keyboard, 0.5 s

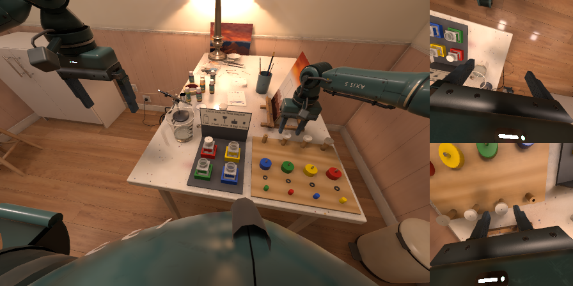R 277 408 432, 0 100 0, -99 0 17, 50. L -252 222 327, 0 100 0, -99 0 16, 110. Base. Camera 492, 0 74 67, 100 0 0

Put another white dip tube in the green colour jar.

R> f8 x10
